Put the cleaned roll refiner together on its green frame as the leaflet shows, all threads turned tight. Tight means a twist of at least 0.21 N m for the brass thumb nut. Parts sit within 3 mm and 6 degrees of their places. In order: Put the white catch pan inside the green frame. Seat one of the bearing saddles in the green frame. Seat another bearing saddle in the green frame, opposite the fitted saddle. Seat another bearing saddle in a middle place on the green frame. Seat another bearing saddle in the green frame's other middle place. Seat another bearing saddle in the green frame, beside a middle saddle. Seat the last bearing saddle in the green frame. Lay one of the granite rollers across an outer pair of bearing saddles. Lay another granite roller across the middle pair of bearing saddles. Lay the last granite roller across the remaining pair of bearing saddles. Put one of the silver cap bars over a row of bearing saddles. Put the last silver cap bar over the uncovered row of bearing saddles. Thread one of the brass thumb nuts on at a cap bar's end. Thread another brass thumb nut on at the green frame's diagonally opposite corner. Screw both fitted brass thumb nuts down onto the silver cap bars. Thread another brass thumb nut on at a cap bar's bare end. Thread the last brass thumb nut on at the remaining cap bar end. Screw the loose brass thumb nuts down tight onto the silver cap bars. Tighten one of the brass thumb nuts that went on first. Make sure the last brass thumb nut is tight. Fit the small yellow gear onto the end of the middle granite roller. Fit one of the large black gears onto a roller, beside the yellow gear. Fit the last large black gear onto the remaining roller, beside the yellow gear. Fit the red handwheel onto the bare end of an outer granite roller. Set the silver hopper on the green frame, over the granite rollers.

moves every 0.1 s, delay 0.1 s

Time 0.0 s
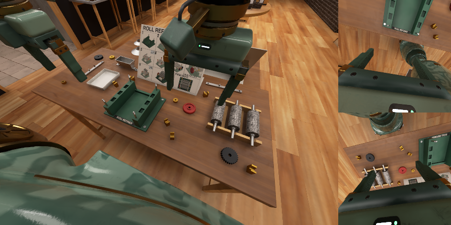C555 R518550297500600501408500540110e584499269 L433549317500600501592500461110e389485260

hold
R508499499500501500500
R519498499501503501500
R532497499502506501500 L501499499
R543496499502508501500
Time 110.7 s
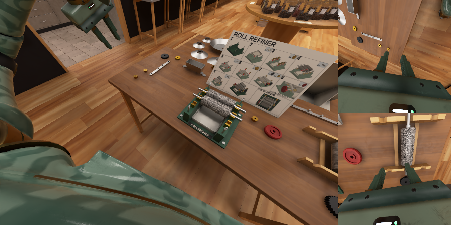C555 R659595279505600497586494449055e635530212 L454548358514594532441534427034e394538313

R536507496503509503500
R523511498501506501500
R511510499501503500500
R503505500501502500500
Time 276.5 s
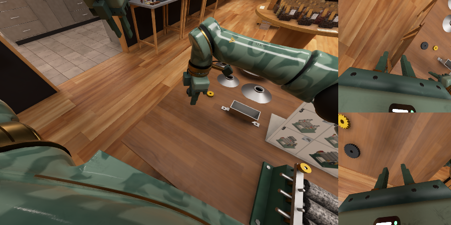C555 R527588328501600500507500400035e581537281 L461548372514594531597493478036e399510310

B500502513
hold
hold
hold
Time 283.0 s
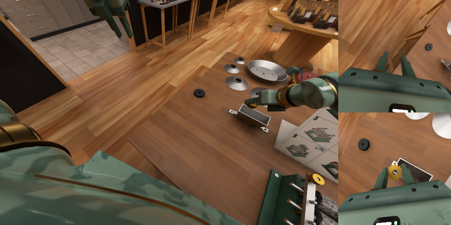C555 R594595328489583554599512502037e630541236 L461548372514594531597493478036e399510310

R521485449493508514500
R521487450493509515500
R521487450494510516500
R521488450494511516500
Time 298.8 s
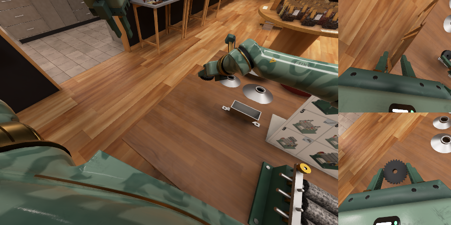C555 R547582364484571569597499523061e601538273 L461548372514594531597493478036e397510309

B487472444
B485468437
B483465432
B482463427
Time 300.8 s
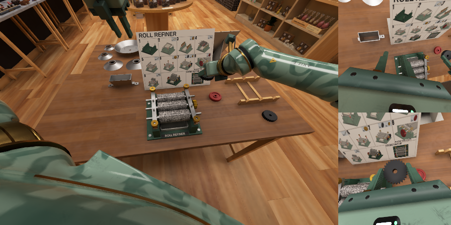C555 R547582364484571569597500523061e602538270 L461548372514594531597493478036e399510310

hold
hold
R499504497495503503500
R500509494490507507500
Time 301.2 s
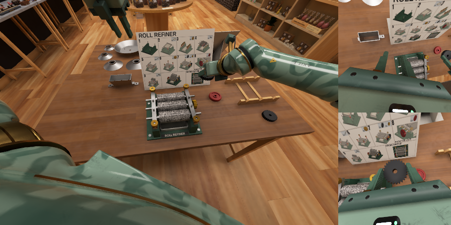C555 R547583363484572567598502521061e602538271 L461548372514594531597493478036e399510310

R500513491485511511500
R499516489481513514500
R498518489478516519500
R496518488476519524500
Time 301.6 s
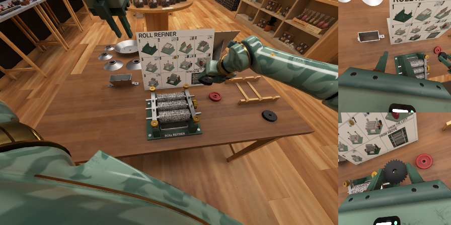C555 R547589360480583552597522502061e600540272 L461548372514594531597493478036e399510310

R495517488476521527500
R495515489478521529500
R495514490481520531500
R495513491484520532500
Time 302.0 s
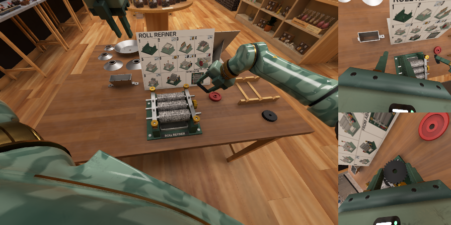C555 R544596355456584532574554461061e599549272 L461548372514594531597493478036e399510310

R495512492487519532500
R496511494490518530500
R497510495493515525500
R498509495496512520500
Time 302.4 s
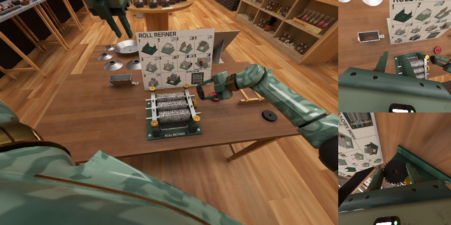C555 R543602352430563534530569434061e602565265 L461548372514594531597493478036e399510310

R497506496498508514500
R496504497499505508500
R494502498500502504500
R495500498
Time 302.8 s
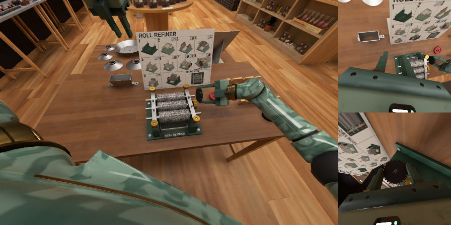C555 R541605351424551541509570429061e603575259 L461548372514594531597493478036e399510310

R497499499
hold
hold
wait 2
R497500499
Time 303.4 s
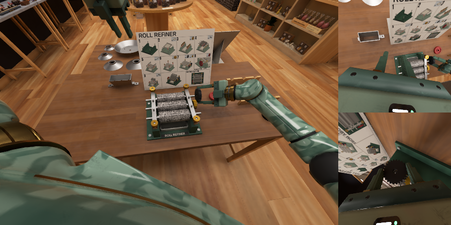C555 R540605351423550541509571430061e602575259 L461548372514594531597493478036e399510310

R495501498
R495501498500500499500
R495500499
R496499499
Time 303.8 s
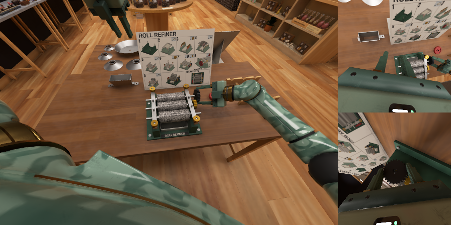C555 R538605350424551541509571430061e602576259 L461548372514594531597493478036e399510310

R496499499
R496500499
R494500499
R494500499
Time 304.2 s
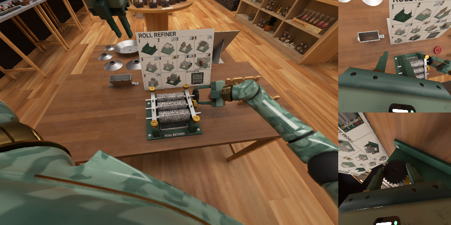C555 R537605350424551541509570430061e601576259 L461548372513594531597493478036e398510310

hold
hold
hold
R495500499
R490500499
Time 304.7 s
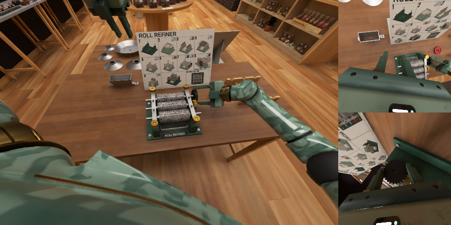C555 R536605350424551540509570430061e601576259 L461548372514594531597493478036e399510310

R488500499
R490500499
R494500499
hold
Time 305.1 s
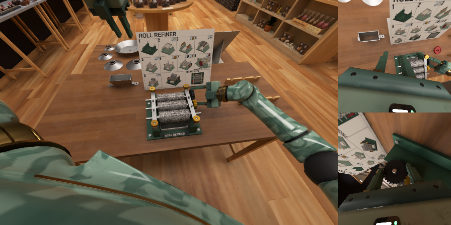C555 R532605350424551541510571430061e600576260 L461548372514594531597493478036e399510310

hold
hold
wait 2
R496499499500500500500
hold
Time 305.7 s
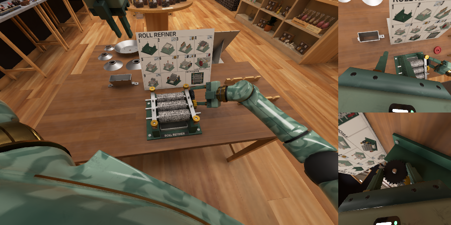C555 R532605350424551541510571430061e600576260 L461548372513594531597493478036e398510310

hold
R496500499500500501510
R496500499500500501509
hold
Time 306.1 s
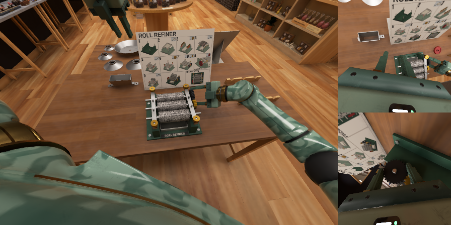C555 R532605349424551541510571430065e600576260 L461548372513594531597493478036e398510310

hold
R499498499
R503495497
R509493495500500500500
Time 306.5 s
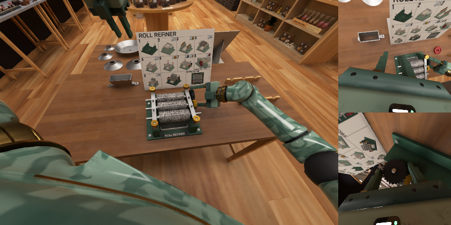C555 R531605349424551541510571430070e600576260 L461548372514594531597493478036e398510310

R518493493500499498500
R526495492501498495500
R537499491502496488500
R547501489503494482500
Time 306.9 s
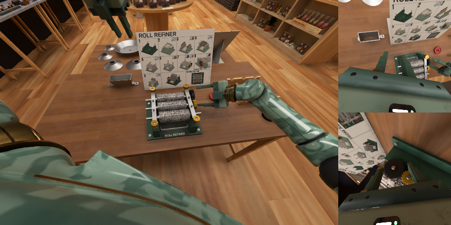C555 R541603346427555540515571431070e606574257 L461548372514594531597493478036e399510310

R554503488504492478500
R557503489505491475500
R559503489507491473500
R559503489508490472500
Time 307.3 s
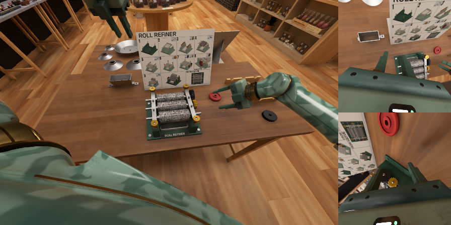C555 R564604341445575537547564440070e616563253 L461548372514594531597493478036e398510310

R559502490510489471500
R560501491511489470500
R560500491512490471500
R559499491513490472500
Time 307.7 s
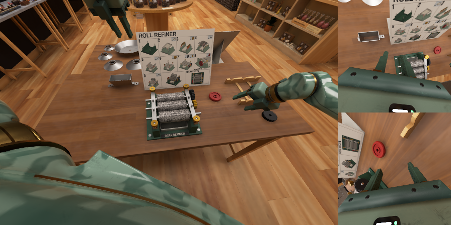C555 R591605337475586544580544458070e624554245 L461548372514594531597493478036e399510310

R558500491514490474500
R557502492514491476500
R555505493513492479500
R551507493512493482500
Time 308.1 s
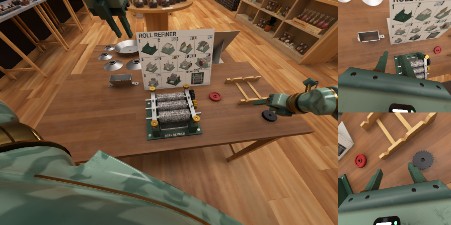C555 R616605333500580560596516478070e630551232 L461548372514594531597493478036e399510310

R540507493509495487500
R528506495506497491500
R516504498504498495500
R507502499
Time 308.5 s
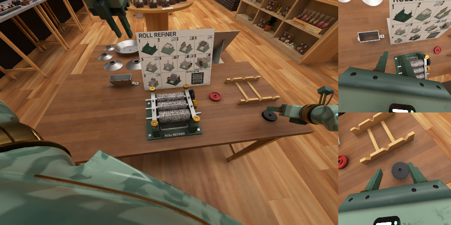C555 R633609331509571569599500486070e633553222 L461548372514594531597493478036e398510310

R503501499
hold
hold
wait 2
R502508501501500499510
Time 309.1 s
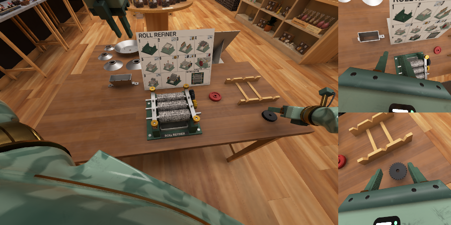C555 R633609331510571570599500486070e633554222 L461548372514594531597493478036e399510310

R504518503
R503524505501500500500e496509508
R501526506
R501522504
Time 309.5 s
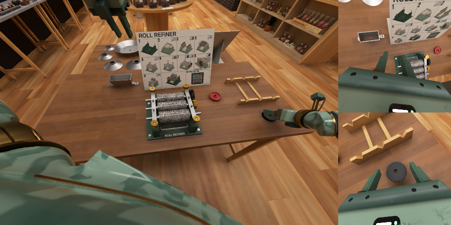C555 R635617333510570570599500486080e631557224 L461548372514594531597493478036e398510310

R500516503
R500508501
R500502500
hold
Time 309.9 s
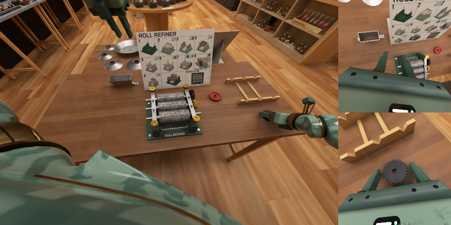C555 R635623334510570571599500486080e630560227 L461548372514594531597493478036e399510310

hold
R500499500500500500460
R500499500500500500460
R500499499500500500460
R500499499500500500490
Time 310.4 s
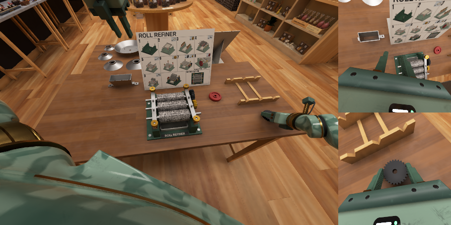C555 R635623334510570570599500486060e630560227 L461548372514594531597493478036e399510310

R500498499500500500490
R500493500500500500490
R500486500
R500480500
R499478500
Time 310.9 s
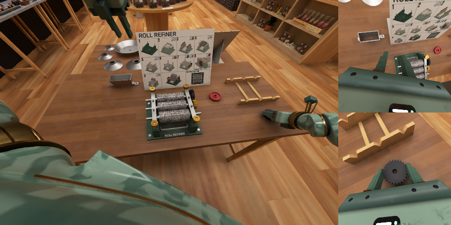C555 R635620334510570570599500486060e630559226 L461548372514594531597493478036e398510310

R499486499
hold
hold
hold
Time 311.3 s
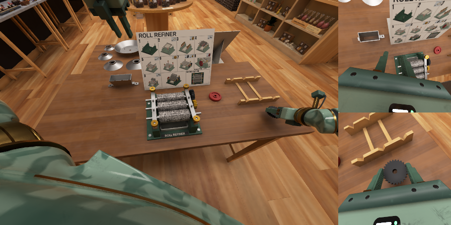C555 R635615334510570570599500486060e631556225 L461548372514594531597493478036e399510310

R500499500
R498498499
R489495498497502503500
R478492497494504507500
R466489496491505511500
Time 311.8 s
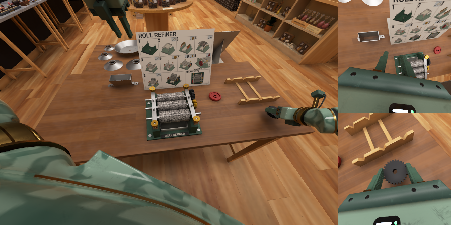C555 R633614334509572569599501485060e631556226 L461548372514594531597493478036e398510310

R458487494488507515500e499488513
R451489492485509520500e497488518
R446491492484510523500
R445493492484511526500
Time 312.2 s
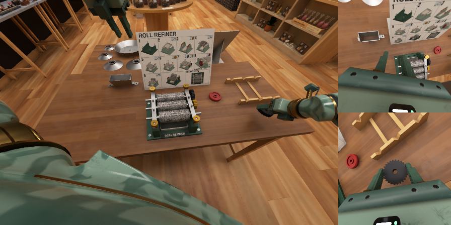C555 R613609331496585553593523470060e630551233 L461548372514594531597493478036e399510310

R443496492484512528500
R443498493484512529500
R442498494486512530500
R442497494488512531500
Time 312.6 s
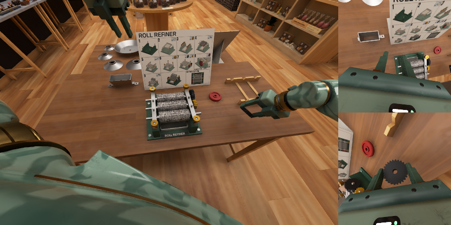C555 R591608328471588537574545450060e627553238 L461548372514594531597493478036e399510310

R443496494490512531500
R444495495492511529500
R445495496493510527500
R450496496495509524500
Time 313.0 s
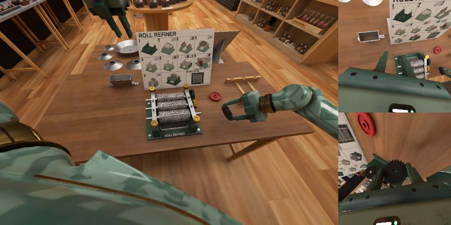C555 R566606326440574532539561431060e624563240 L461547372514594531597493478036e399510310

R456496497497508520500
R466497497498505513500
R476498498499503507500
R487499499500502504500
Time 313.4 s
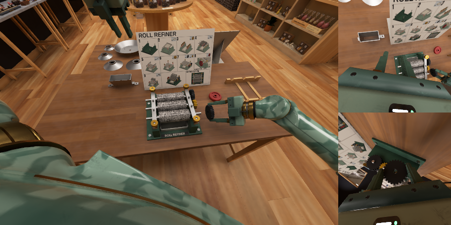C555 R547605325425556536512564425060e619573240 L461547372514594531597493478036e399510310

R494499499
R497500499
hold
hold
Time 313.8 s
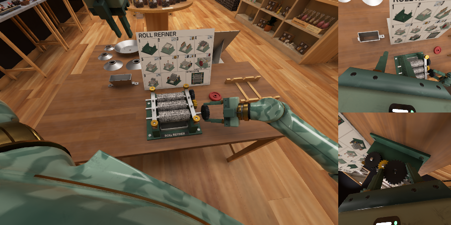C555 R543605325424553537509565424060e618575240 L461547372514594531597493478036e398510310

R500499499
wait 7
R499500499
R497501499500499499500
R495501499
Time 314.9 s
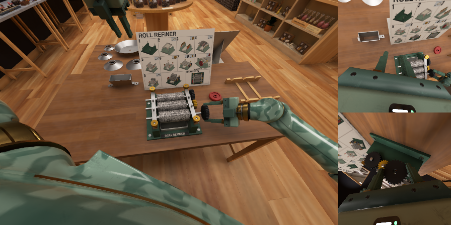C555 R543605324424554537509565424060e618575240 L461548372514594531597493478036e399510310

R495500500
R496500499
R496499499
R495499499
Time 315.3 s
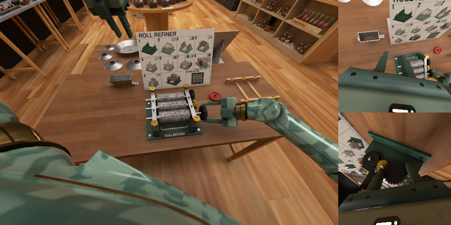C555 R541605324424554536510565424060e618575241 L461548372514594531597493478036e399510310

R495499499
R495500499
hold
hold
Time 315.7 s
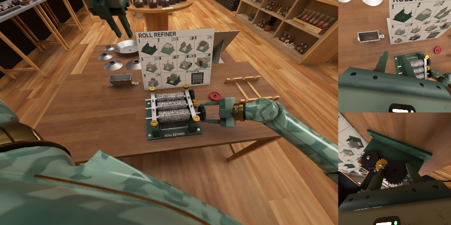C555 R539605324424554536510565424060e617575241 L461547372514594531597493478036e399510310

hold
R495500499
R490500499
R488500498
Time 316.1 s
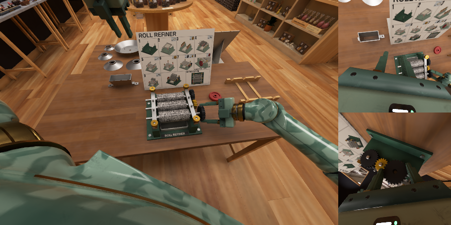C555 R539605324424554536510565424060e617575242 L461547372514594531597493478036e398510310

R490500499
hold
R499500500
hold
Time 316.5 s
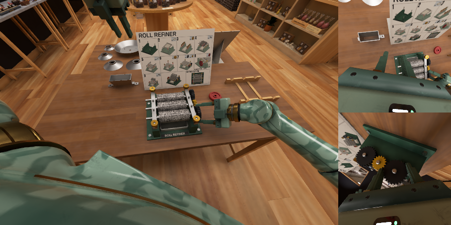C555 R535605323424554536510565424060e616576243 L461547372514594531597493478036e398510310

hold
R499500500500500500510 L510506498498506501500
R499499499 L522513496496513501500
R504497498 L532518495494520502500
R510493496 L538522493492526504500
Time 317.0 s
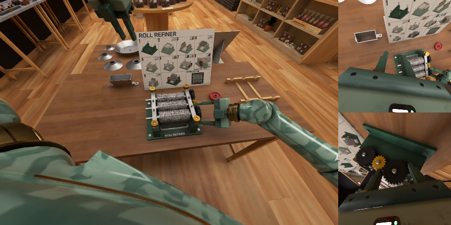C555 R535605323424554536510565424070e616576243 L466550371515595527595493469036e401510312

R515489494500500499500e511488492 L542524492491532507500
R520487492500500497500 L544526492491537508500
R529483491500501494500 L543526492491540510500
R536479490500502492500 L541526492493541511500
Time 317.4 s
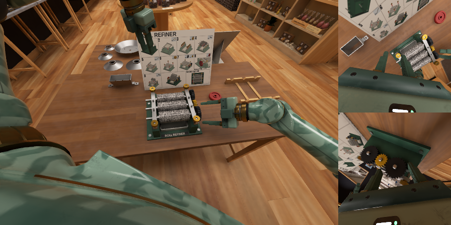C555 R541602321425556537511564424070e620572239 L484561368514599507571495430036e417511322

R541475489499502490500 L539524494495541512500
R543474488499502488500 L537523495497541514500
R545475488499502486500 L536523496499541514500
R545475488499502485500 L535522498502542514500
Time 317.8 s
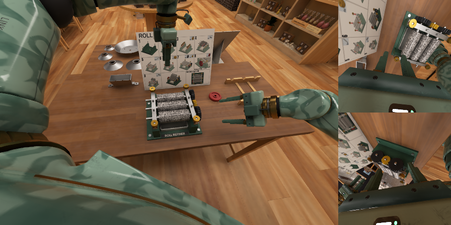C555 R558591316436566539518562423070e628560232 L501573365494600494517495402036e443516330

R545474488498502484500 L535521500504541513500e551514497
R546474488498503484500 L535520501506541512500
R546474488498503483500 L536520501509541511500
R546474488497503483500 L537520502511540510500
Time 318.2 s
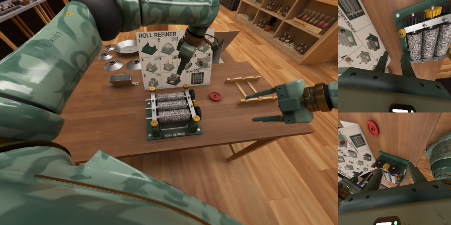C555 R578580311455580539528555421070e633547224 L517582365474596508456495410036e466523329

R546474488497503483500 L538520503512539508500
R546474488497503483500 L540520503512539506500
R546473488497503484500 L543520502513539505500
R546472488497502484500 L545520501514538503500e512518495
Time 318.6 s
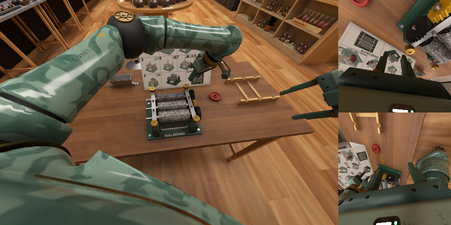C555 R599569306478590538537544418070e635537219 L534592365475589538413497451036e478533326

R547472488497502485500 L547521500514537500500e509517496
R546473488497503486500 L547521500513536498500e506519497
R544473488497503487500 L545519499511532497500e506519496
R541474489498502488500 L541517498510527497500e507517494
